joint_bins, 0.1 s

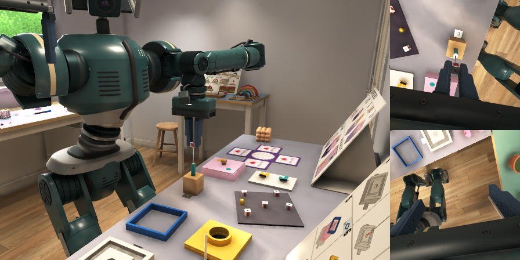R joints 22 128 12 121 -40 99 -149, 254 -330 1195, 0 0 -100, 0 -100 0, 110. L joints 98 29 -94 125 -84 86 15, 320 61 970, 1 0 -100, -99 -16 -1, 14. Torso joints 382. Base. Camera 780 -523 1199, -59 76 -26, 79 62 0

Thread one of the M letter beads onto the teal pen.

128 128 128 128 128 128 128 255 127 128 127 128 127 127 128 22 128 128 128 128
